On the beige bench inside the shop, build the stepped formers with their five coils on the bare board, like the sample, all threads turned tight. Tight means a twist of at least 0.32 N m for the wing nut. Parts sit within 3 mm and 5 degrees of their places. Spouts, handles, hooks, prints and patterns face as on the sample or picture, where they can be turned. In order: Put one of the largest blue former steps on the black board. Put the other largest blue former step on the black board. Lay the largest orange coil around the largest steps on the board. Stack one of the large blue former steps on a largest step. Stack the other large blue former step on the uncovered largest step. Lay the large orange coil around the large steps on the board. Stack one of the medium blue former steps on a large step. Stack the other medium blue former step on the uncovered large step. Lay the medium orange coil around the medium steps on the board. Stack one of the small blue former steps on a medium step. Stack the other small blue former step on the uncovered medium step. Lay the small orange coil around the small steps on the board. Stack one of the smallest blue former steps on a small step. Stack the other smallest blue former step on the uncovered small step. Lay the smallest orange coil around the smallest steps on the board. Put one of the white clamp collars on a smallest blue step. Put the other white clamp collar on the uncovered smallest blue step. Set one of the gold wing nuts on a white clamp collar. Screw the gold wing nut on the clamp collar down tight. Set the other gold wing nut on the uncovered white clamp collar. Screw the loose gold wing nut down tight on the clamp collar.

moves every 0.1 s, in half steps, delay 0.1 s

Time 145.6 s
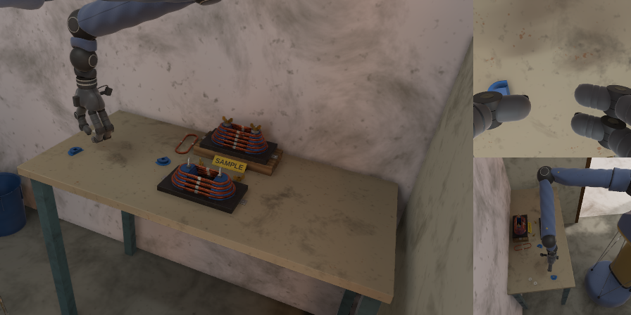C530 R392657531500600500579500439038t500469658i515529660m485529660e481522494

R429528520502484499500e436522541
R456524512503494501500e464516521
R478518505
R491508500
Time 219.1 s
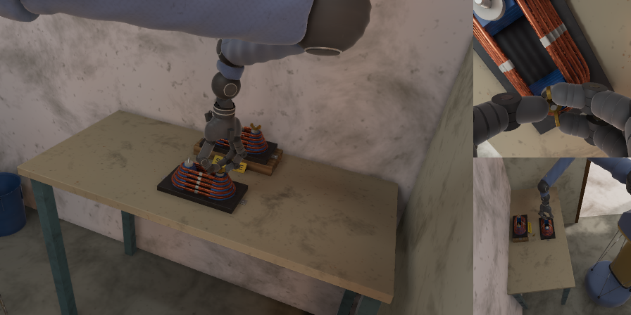C530 R501652488500600499583500556004t500485658i515508659m485516661e534520396

R497472499502444499500t500499500i500501500m500501500
R499466498502436499500t500498499i500502500m500504500
R498476496500428500500t500495499i500504499m500506500
R497490499500420500500t500492500i500511500m500508500
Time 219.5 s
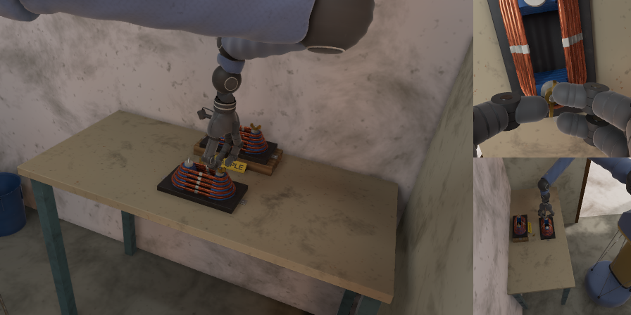C530 R502647488500600500551500586007t500484658i515510660m485517661e534519394

R498498501499412498500t500492500i500513500m500507499
R500500500499408498500
R497498499500406500500m500502499
R496496497500406500500
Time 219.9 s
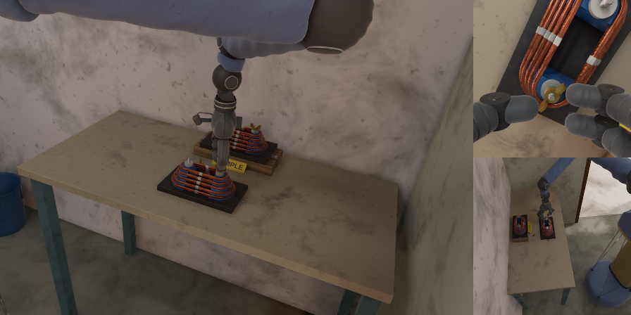C530 R502647488500600500485500599025t500476658i515522660m485524660e534519394

R496496497499406498500
R497496499499406498500e503494505
R499496498500406500500
R500496500500400500500
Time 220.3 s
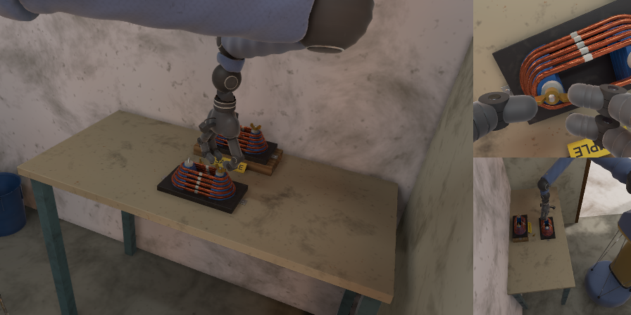C530 R501647488500600500425500567026t500475658i515523660m485524660e534519394

R498498496499404498500
R496496497502406499500
R496498497500408500500
R498498496499412498500
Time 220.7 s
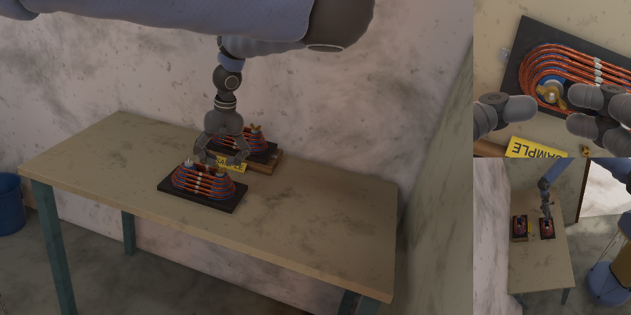C530 R502647488500600500400500507026t500475658i515523660m485524660e534518394

R497496499499418498500
R497496499500426500500
R497498499500436500500
R499504498502444499500
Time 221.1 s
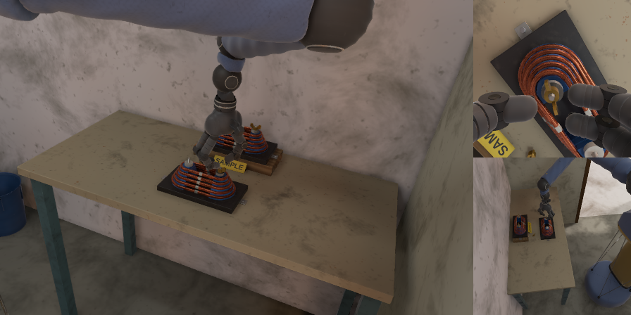C530 R502647488500600500419500442026t500475658i515523660m485524660e534519395

R499510498502458499500
R498516496500480500500
R496516497
R497512499
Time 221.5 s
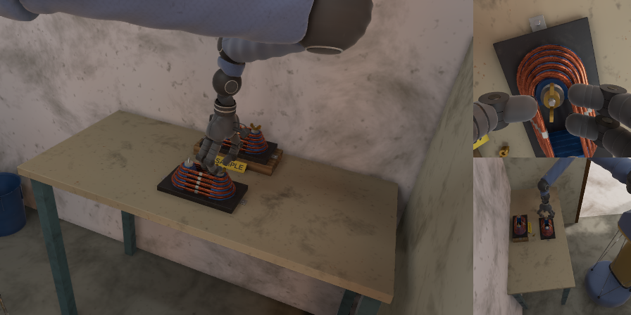C530 R502650488500600500436500423026t500475658i515523660m485524660e534519395

R497506499
R499502498
hold
hold
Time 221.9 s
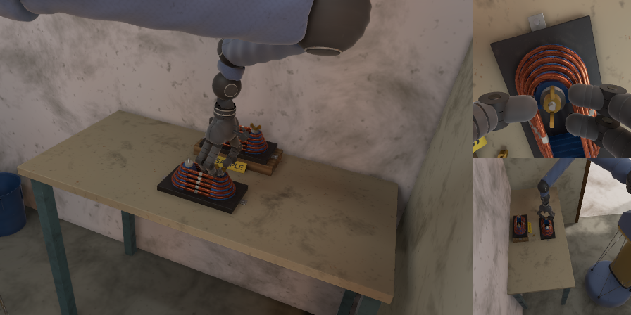C530 R502652488500600500436500423026t500475658i515523660m485524660e534520396

hold
Rt500506500i500496500m500495500
hold
Ri500496500
R496496497t500503500i500496500m500495500
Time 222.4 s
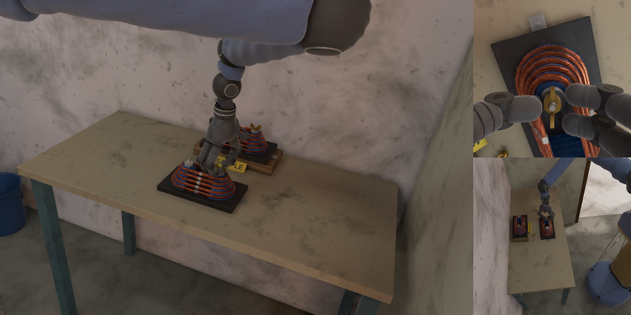C530 R502652488500600500436500423019t500479658i515521660m485521660e534520396

Ri500496500m500495500
Rt500502500i500496500m500495500
Rt500499500i500496500m500495500
Rt500498500i500496500m500495500
